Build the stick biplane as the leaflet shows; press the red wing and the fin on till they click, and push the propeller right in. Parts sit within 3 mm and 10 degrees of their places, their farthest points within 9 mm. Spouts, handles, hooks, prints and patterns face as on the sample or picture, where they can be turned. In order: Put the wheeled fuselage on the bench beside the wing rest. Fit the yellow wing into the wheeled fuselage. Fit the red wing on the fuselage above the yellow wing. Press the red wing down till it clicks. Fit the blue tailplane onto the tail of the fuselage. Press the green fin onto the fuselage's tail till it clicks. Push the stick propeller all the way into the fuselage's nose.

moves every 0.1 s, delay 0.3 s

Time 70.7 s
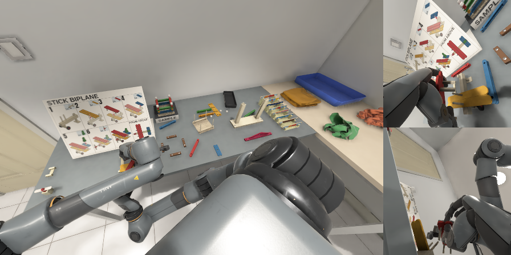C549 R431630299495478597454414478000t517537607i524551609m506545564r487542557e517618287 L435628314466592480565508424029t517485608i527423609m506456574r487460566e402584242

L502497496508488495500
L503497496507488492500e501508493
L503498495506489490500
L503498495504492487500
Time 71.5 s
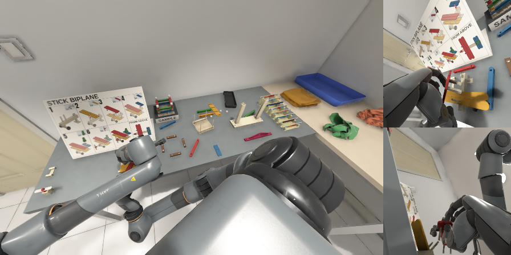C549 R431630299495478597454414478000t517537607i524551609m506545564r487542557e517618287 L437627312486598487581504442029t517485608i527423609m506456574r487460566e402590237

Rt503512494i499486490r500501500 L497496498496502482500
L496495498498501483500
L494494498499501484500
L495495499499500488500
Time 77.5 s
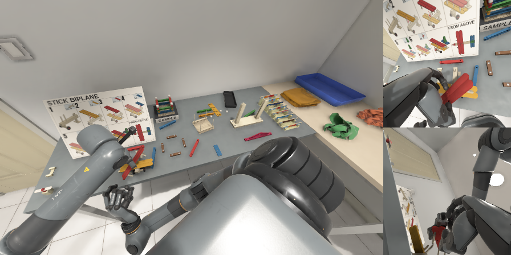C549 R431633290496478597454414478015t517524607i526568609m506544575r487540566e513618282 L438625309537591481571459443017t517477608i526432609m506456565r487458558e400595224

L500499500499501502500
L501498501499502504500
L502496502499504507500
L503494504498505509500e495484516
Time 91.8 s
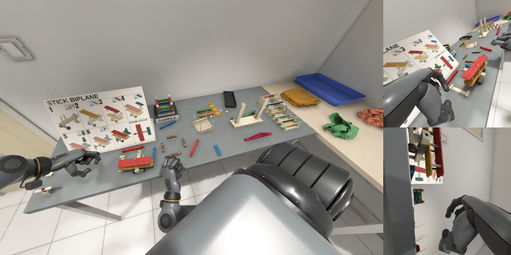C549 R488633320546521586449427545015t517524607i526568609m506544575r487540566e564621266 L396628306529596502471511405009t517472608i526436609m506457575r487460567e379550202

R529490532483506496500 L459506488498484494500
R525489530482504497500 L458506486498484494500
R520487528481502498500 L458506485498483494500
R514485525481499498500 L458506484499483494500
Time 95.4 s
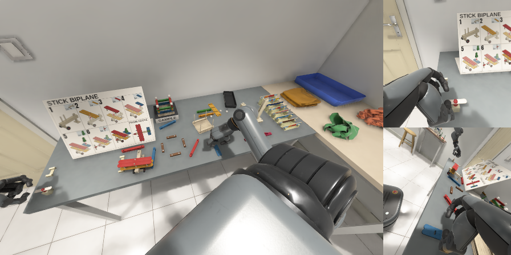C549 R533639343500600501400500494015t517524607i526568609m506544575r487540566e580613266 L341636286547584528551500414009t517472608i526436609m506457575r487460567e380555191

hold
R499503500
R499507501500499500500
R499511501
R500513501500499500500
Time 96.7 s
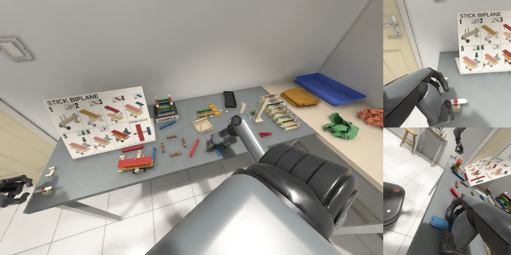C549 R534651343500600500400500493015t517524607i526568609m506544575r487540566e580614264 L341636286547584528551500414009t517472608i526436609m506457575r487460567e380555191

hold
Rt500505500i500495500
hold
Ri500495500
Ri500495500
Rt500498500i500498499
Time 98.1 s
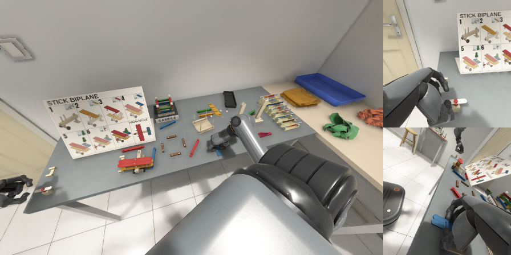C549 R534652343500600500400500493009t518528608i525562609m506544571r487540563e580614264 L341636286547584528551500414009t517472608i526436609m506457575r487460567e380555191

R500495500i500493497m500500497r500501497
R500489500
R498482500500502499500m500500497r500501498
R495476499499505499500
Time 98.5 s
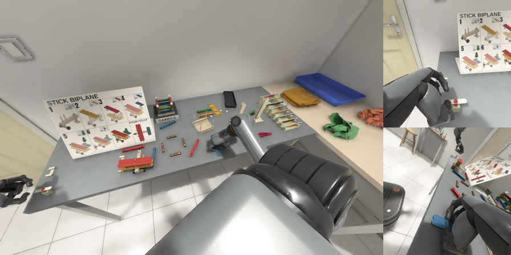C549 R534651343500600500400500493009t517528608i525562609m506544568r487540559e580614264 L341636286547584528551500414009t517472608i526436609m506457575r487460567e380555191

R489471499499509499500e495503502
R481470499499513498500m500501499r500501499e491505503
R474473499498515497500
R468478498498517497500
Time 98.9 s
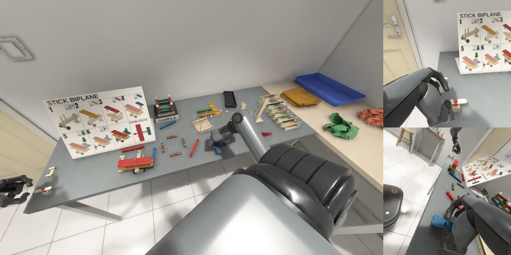C549 R533644343501600499400501497009t517528608i525562609m506544565r487541557e580613264 L341636286547584528551500414009t517472608i526436609m506457575r487460567e380555191

R463482498499518498500
R461486499499518498500
R459489499499518498500
R458492499500518498500e479509512
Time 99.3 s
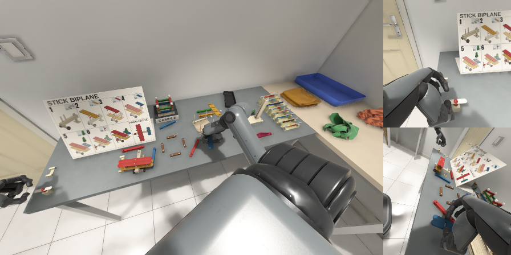C549 R521632342505600496403505522010t517528608i525562609m506545564r486542556e576616267 L341636286547584528551500414009t517472608i526436609m506457575r487460567e380555191

R458493499500518498500e476509512
R459494498500518498500
R459495498500518499500
R459496498500518499500
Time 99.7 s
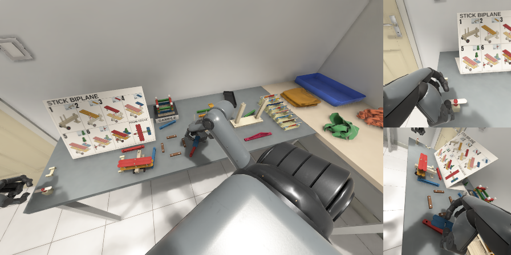C549 R503627341507600494412509547010t517528608i525562609m506545564r486542556e569619271 L341636286547584528551500414009t517472608i526436609m506457575r487460567e380555191

R459497498500518499500
R459498497500518499500
R459499496501518499500e470502516
R458499496501518499500e474499521
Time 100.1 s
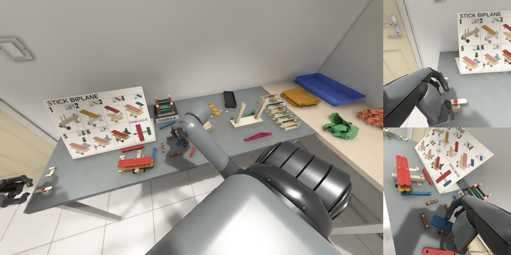C549 R485625340507599491428511569010t517528608i525562609m506545564r486542556e557622278 L341636286547584528551500414009t517472608i526436609m506457575r487460567e380555191

R459501496501518499500e475496523
R460502495501518500500e474494521
R460503494501518500500e472493519 L500500500
R460504493501518500500e471491520
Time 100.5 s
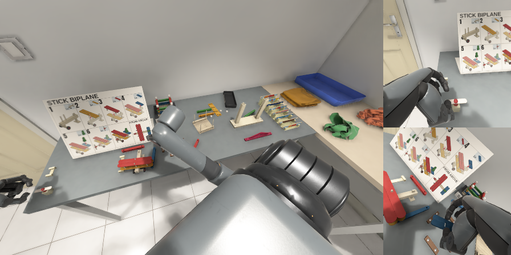C549 R467624339506599490449512585010t517528608i525562609m506545564r486542556e544623285 L341636286547584528551500414009t517472608i526436609m506457575r487460567e380555191

R462507493501519500500e473490520
R464511493501519501500e474489518
R469514494501517501500e476491511
R474516494501515501500e478494501
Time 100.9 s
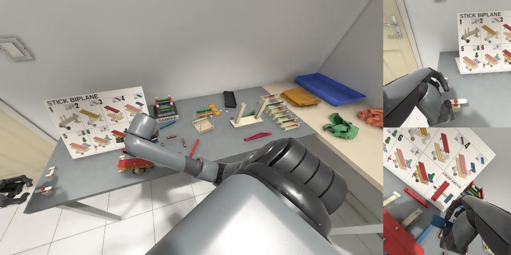C549 R450626336504599490475511596010t517528608i525562609m506545564r486542556e532620294 L341636286547584528551500414009t517472608i526436609m506457575r487460567e380555192

R482514495501511501500
R489511497501507501500
R495507499501504501500
R498503499
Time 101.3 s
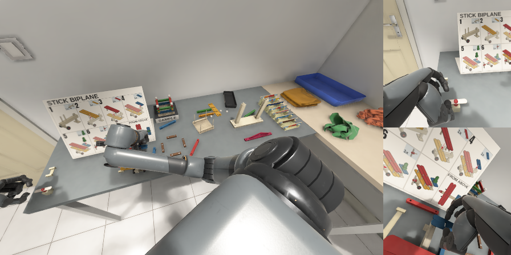C549 R437632333502600491499509600010t517528608i525562609m506545564r486542556e521616299 L341636286547584528551500414009t517472608i526436609m506457575r487460567e380555191

R500501500500501500500
hold
hold
R500500500
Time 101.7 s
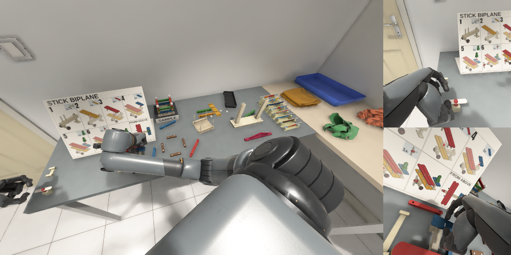C549 R435635332500600492504508600010t517528608i525562609m506545564r486542556e518615297 L341636286547584528551500414009t517472608i526436609m506457575r487460567e380555191

R500501499
R499502499501500499500
R499502499
hold
hold
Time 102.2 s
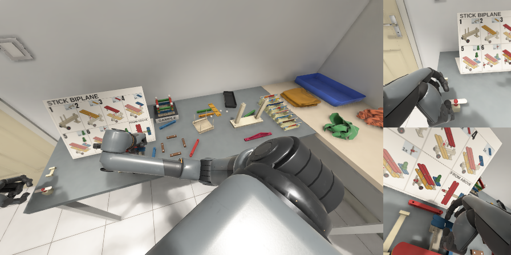C549 R435635332501600492504508600010t517528608i525562609m506545564r486542556e518615297 L341636286547584528551500414009t517472608i526436609m506457575r487460567e380555191

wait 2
R500501500
R500503500
R500504500
R500506500
R501507500
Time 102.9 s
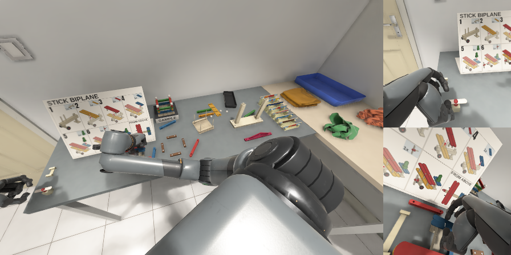C549 R435636332501600493505507600010t517528608i525562609m506545564r486542556e518615297 L341636286547584528551500414009t517472608i526436609m506457575r487460567e380555191

R501507500
R500506500
R500504500
Rt501507497r500501500
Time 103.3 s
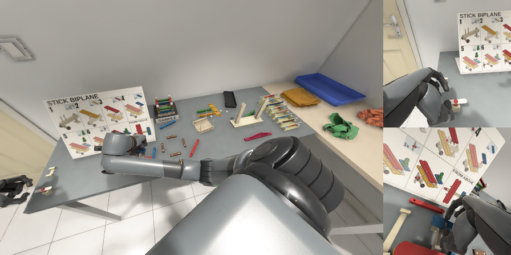C549 R435639332501600493505507600010t517528608i525562609m506545564r486542556e518616296 L341636286547584528551500414009t517472608i526436609m506457575r487460567e380555191

hold
hold
Rt501503499i500497499 L502503501
Rt500499500i500499500r500499500 L505506502
R500499500i500501500 L507510504500499500500
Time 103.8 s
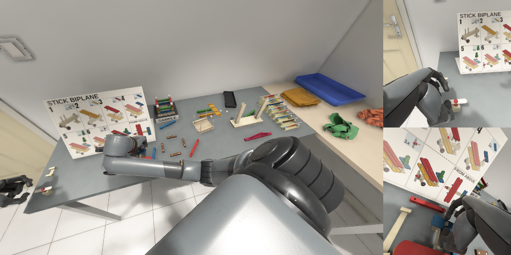C549 R435640332501600493504507600010t517528608i525562609m506545564r486543556e519616296 L341636286547584528551500414009t517472608i526436609m506457575r487460567e380555191

R500498501t500498500i500502500 L508512504
R499494502t500497500i500504500 L508512504
R500489503t500499500i500504500m500499505r500499504 L507511504
R500483505500499500500m500498507r500499505 L505508503
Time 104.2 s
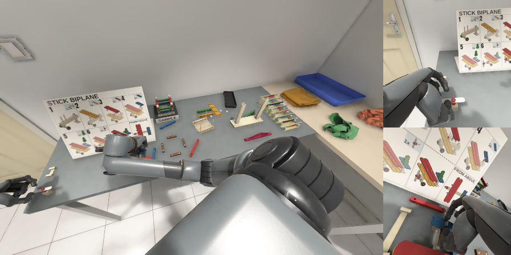C549 R435640332501600493505507600010t517527608i525562609m506545564r486543556e519616296 L342638287546584528552500414009t517472608i526436609m506457575r487460567e380556192

R501479506500497501500m500499508r500499505 L503505501
R504477508501493502500m500500506r500499506
R509478510501490503500t500501500m500501504r500499505e516497517 L501501500
R515483513501487504500e527499518
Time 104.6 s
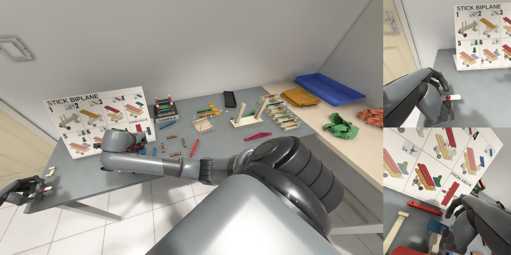C549 R434634334501600493503507600013t517525608i526566609m506543569r487541560e518615297 L345643289546584529552500415009t517472608i526436609m506457575r487460567e380559193

R519489515502483505500r500500502e535502513
R523495516502482505500m500500501e541503507
R526497516502481505500e544501505
R529498515502481504500
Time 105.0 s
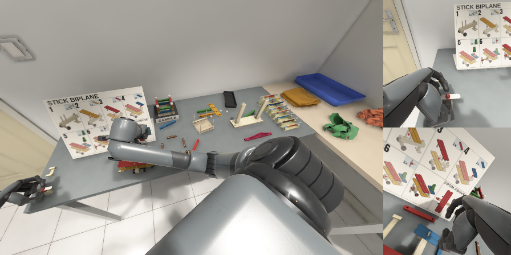C549 R438627338498600494489506599013t517526608i526567609m506544574r487540566e524614303 L346644289546584528552500414009t517472608i526436609m506457575r487460567e381559193

R530499515502481503500
R531499515502481502500
R532499514502481502500
R533498513502481502500
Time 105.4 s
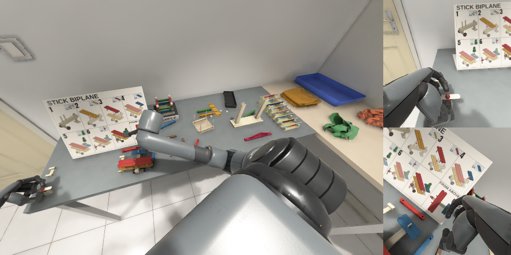C549 R448625345493600496462501592013t517526608i526567609m506544575r487540567e542615306 L345643289546584528552500414009t517472608i526436609m506457575r487460567e380559193

R533497512502481501500
R534496511501481500500
R534495511500481499500
R535493510500481499500
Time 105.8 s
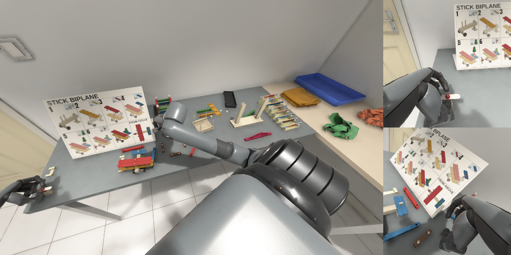C549 R464624352491600497434496575013t517526608i526567609m506544575r487540567e561612305 L345643289546584528552500414009t517472608i526436609m506457575r487460567e380559193

R534491509500481499500
R534489508499481499500
R533488507498481499500
R532488506498481498500
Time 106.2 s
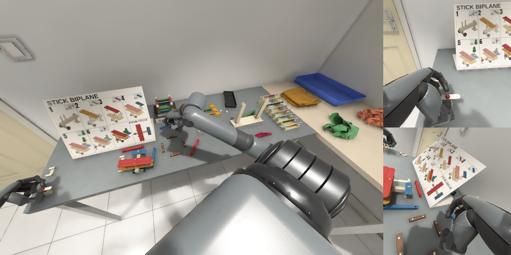C549 R479622356493600495416496554013t517526608i526567609m506544575r487540567e576604304 L346643289546584528552500414009t517472608i526436609m506457575r487460567e380559193

R531487505498480498500
R530485505497480499500
R529484504496481499500
R528483504495481499500
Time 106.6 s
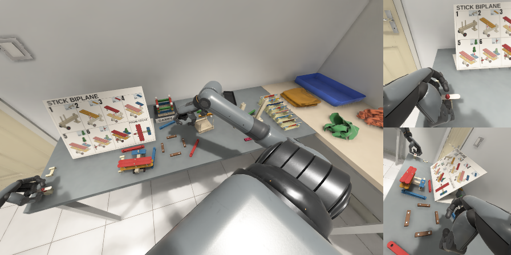C549 R493617359496600493404499528013t517526608i526567609m506544575r487540567e585596305 L345643289546584528552500414009t517472608i526436609m506457575r487460567e380559193

R526483504495481499500e503482513
R523484503496483499500e503481513
R519487503496486499500
R514491502497490499500
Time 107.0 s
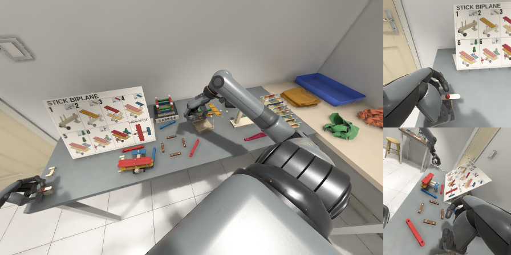C549 R506610361500599487400500500013t517526608i526567609m506544575r487540567e588590308 L345643289546584528552500414009t517472608i526436609m506457575r487460567e380559193

R509494501498493500500
hold
R501499500
R500500500
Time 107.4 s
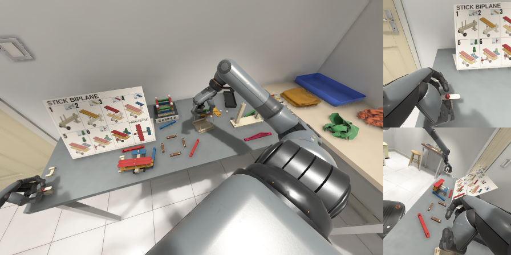C549 R513605362504599483402500481013t517526608i526567609m506544575r487540567e588584313 L345643289546584528552500414009t517472608i526436609m506457575r487460567e380559193

hold
Lt500498500i499503500
Lt500496500i499506500
L500499500
Lt500497500i499506500
Li499506500
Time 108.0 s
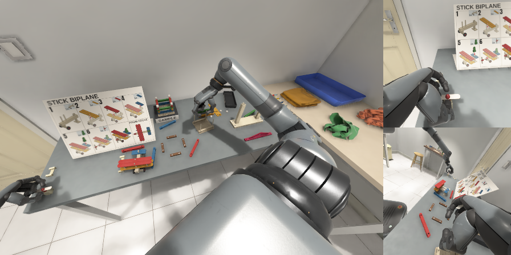C549 R514604362504598483402500479013t517526608i526567609m506544575r487540567e588584313 L345643289546584528552500414007t517471608i525437609m506457575r487460567e380559193

Lt500498500i499506500
Lt500501500i500502499
Lt501498498i500503497m500500499r500500499
Lt501494497i499506495m500500497r500500497
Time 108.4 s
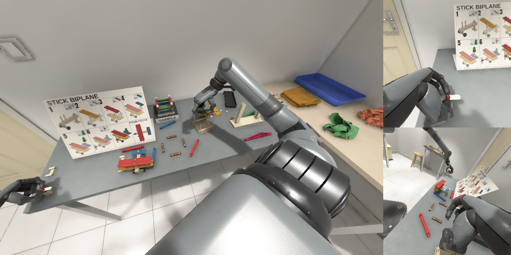C549 R514604362504598483402500479013t517526608i526567609m506544575r487540567e588584313 L345643289546584528552500414001t517468608i525444610m506457575r487460567e380559193

Lt501492496i499507495
Lm500500497r500500497
L500500500t501491496i499509495m500500497r500500497
Lm500500497r500500497
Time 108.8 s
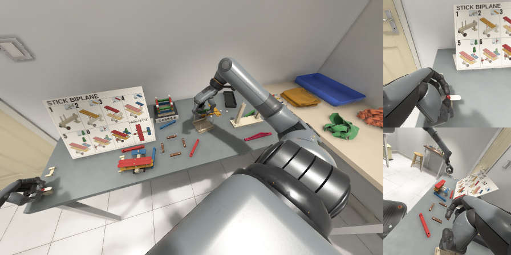C549 R514604362504598483402500479013t517526608i526567609m506544575r487540567e588584313 L345643289546584528552500414001t517468608i525445609m506456573r487460565e380559193

Lm500500497r500500497
hold
Lm500500497r500500497
hold
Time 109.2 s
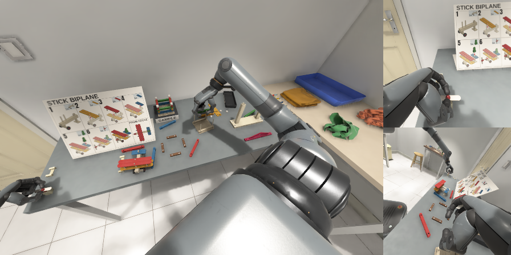C549 R514604362504598483402500479013t517526608i526567609m506544575r487540567e588584313 L345643289546584528552500414001t517468608i525445610m506456569r487460561e380559193

hold
L500498500m500500497r500499499
L500496500
L500492500
L500489499m500499499r500499499
L503484499e499484497
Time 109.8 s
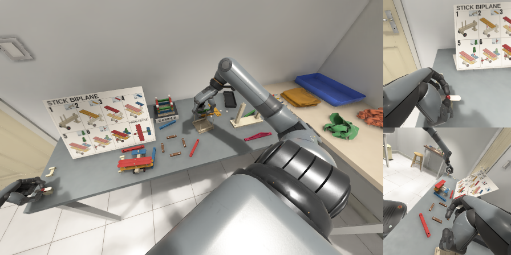C549 R514604362504598483402500479013t517526608i526567609m506544575r487540567e588584313 L345643289546584528552500414001t517468608i525445610m506456566r487460558e380559193

L507480499e500480492
L511477499
L513478498
L512482498
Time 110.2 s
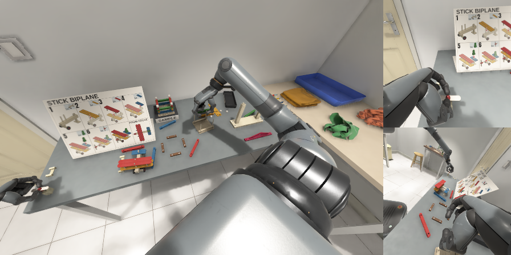C549 R514604362504598483402500479013t517526608i526567609m506544575r487540567e588584313 L346638289546584528552500415001t516468608i525445610m506456563r487458557e380555192

L510487499
L505493499
hold
L500500500
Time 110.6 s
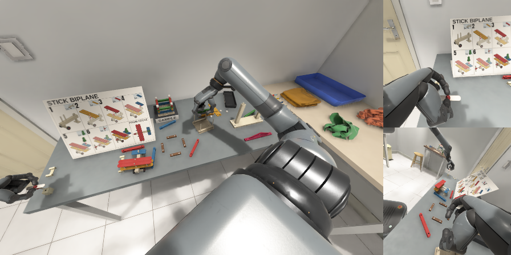C549 R514604362504598483402500479013t517526608i526567609m506544575r487540567e588584313 L351629288546584529552501415001t516468608i525445610m506455563r487458557e381547187

hold
B501500500
B508500504
B522500511
